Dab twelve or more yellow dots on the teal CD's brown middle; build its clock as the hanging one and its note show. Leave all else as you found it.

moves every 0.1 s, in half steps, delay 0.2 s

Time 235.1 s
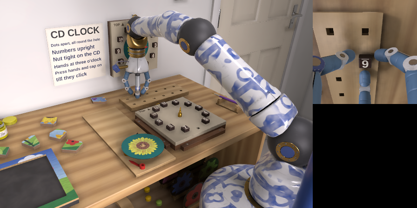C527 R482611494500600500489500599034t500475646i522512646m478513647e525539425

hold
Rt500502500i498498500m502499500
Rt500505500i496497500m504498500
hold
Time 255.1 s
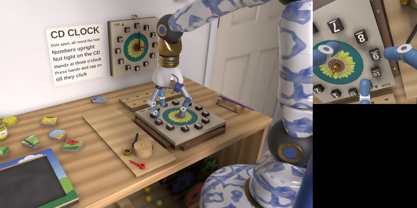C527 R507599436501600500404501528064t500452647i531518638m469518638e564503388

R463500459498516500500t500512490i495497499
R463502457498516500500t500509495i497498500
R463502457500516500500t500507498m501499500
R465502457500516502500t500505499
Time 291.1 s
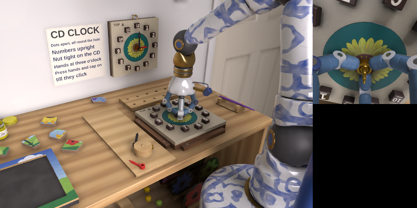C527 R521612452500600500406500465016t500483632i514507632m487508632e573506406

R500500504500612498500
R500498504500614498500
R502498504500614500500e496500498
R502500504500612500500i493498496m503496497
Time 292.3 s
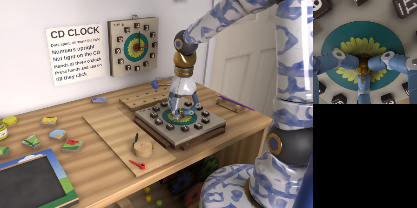C527 R521612452500600500550501586016t500482633i513506632m486506632e567505402

R502498500500612500500t500506496i496497497
R502498500500612500500
R500500500498614500500
R500500500498614500500
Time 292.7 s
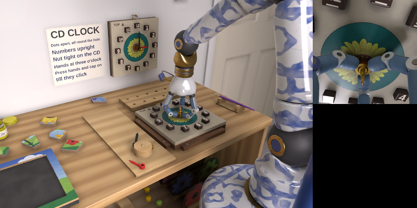C527 R521612452500600500597500523016t500482632i512507631m485507632e566504400

R500498500498612498500
R500498500500582498500t500505498m506495496
R500500500500550498500
R502500500500532500500
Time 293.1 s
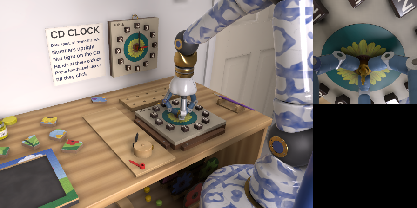C527 R521612451500600499583500445016t500483632i512507632m485508632e565504399

R500500500500528500500
R502500502500528500500
R502500502500528498500
R502500502500528498500
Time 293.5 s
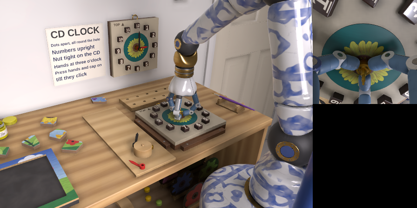C527 R521612451500600499563500422016t500483632i513506632m486508632e559504394

R502500504500528498500
R500500500500500500500e500500500
R500500500i495499497m504492496
hold
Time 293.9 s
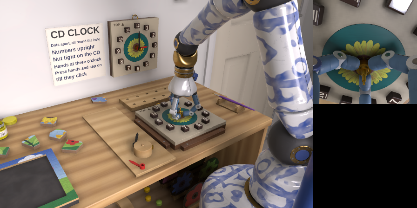C527 R521612451500600499547499411016t500483632i513506632m486509632e549506388

hold
hold
Rt500504497m505494496
Rt500502499i497499499m502497498
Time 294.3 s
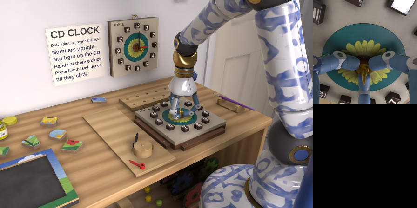C527 R521612451500600499551500414016t500483632i513507632m486507632e551506389

Rt500499500i500500501m501500500
Ri501501500m499500500
Rt500498500i502501500m498500500
Rt500498500m498501500
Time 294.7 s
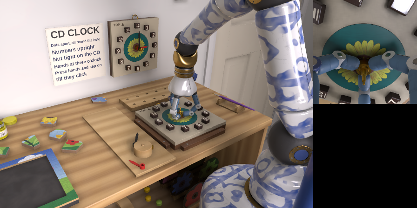C527 R521612451500600499551500414017t500483632i514507632m485508632e551506389

Rt500497500i503502500m497501500
Rm497502500
Rt500498500i503502500
Ri502502500
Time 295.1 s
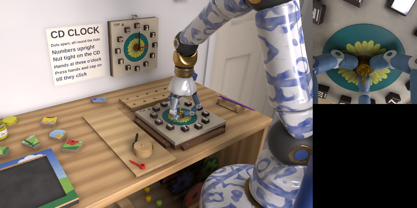C527 R521612451500600499551500414022t500480632i516508632m483509633e551506389

hold
R500500500500470500500m500501500
R502500500500426500500
R502498502500394502500
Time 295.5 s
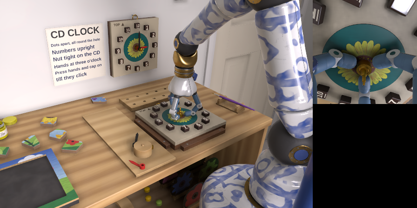C527 R521612451500600499551500414027t500478632i518510632m481510633e551506389

R502498502500384502500
R502498502502384502500
R500500502502384502500
R500500502502384500500
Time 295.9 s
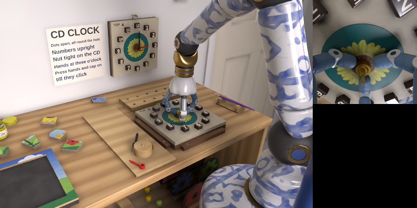C527 R521612451500600499593500462028t500478632i519511632m481511633e553505391

R500500504500384500500
R500498502500412500500
R500500500500458500500
hold
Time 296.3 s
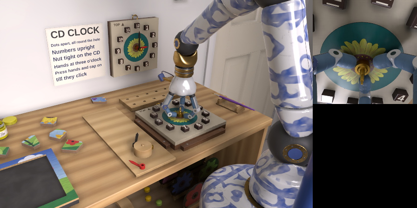C527 R521612452500600500590500543028t500478632i519511632m481511633e556505393

R500500500
Rt500501500
R500498500t500505500i496498500m504498500
R498498498
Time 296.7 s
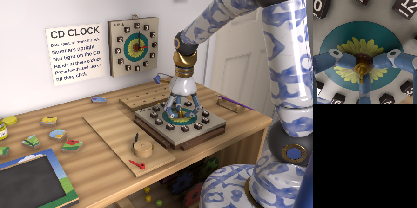C527 R521612452500600500580500559028t500478632i519511632m481511633e556505393

Rt500499500m504498500
R500500498t500498500i496498501m504497500
R502500498500508502500i496498501m504497500
R500498500500524500500i496498500m504497500
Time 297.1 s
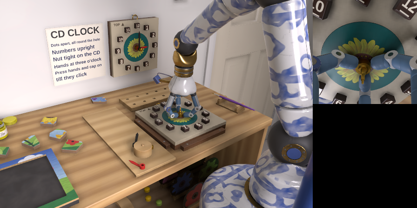C527 R521611452500600500581500559021t500481633i515509632m484509633e556505393

R500498500500536500500t500501499i499499499m501500499
R500500498500538500500t500512493i486492488m514492489
R500500498500538500500t500520486i476486476m524486476
R500500500500540500500t500524482i471484467m528483467
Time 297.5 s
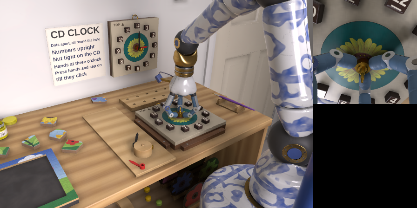C527 R521611452500600500588500547019t500479633i513507633m487508634e556505393

R500498500500540500500t500520486i474486474m524484474
R500498500500538500500t500518487i474488476m522484476
R500498502500538500500t500520485i472487472m524482473
R500498500500538500500t500522482i469487468m525480469
